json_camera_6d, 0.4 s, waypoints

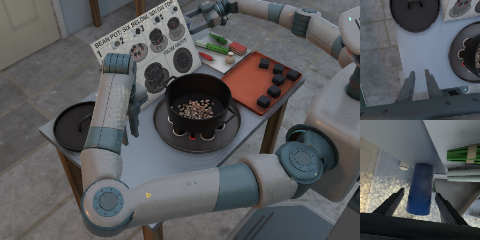R 0 -401 1665, -91 41 1, 31 71 -64, 93. L -147 48 1114, 0 67 74, 67 -55 50, 29. Base. Camera 1040, 0 -67 -74
{"right": {"position": [0.000, -0.401, 1.665], "rotation": [0.273, 0.576, 0.771, 0.311, 0.705, -0.637], "gripper": 0.093}, "left": {"position": [-0.147, 0.048, 1.114], "rotation": [-0.740, -0.502, 0.448, 0.673, -0.549, 0.496], "gripper": 0.029}, "base": [0.000, 0.000, 0.000]}

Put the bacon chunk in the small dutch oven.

{"right": {"position": [0.017, -0.409, 1.665], "rotation": [0.272, 0.578, 0.770, 0.311, 0.704, -0.638], "gripper": 0.093}, "left": {"position": [-0.147, 0.048, 1.114], "rotation": [-0.740, -0.503, 0.447, 0.673, -0.549, 0.496], "gripper": 0.029}, "base": [0.000, 0.000, 0.000]}
